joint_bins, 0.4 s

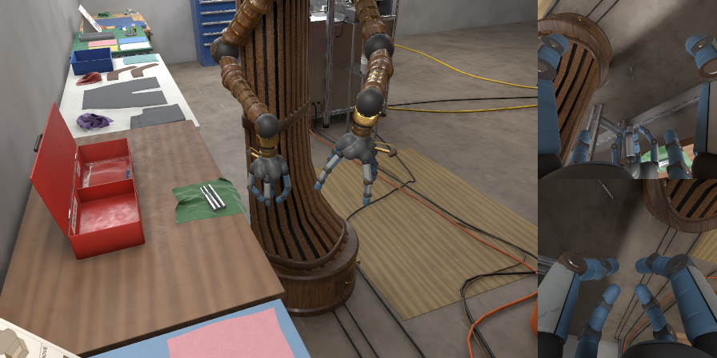R joints 9 -48 28 115 22 -72 -57, 73 -449 807, 0 0 -100, 93 36 0, 40, tips 0 -30 179, 29 0 179, 0 30 179, -30 0 179. L joints -39 40 -52 59 40 -86 -137, 334 -391 913, -17 -3 -98, 79 -61 -12, 195, tips 0 109 179, 110 0 179, 0 -110 179, -110 0 179. Torso joints 601. Base. Camera 654 -1505 1599, -42 75 -51, 88 47 -3

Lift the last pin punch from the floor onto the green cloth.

116 138 119 87 124 161 112 52 128 128 128 128 128 128 128 128 128 128 128 128 128 128 128 128 128 128 128 255 128 128 128 128 128 128 128 128 128 128 128 128 128 128 128 128
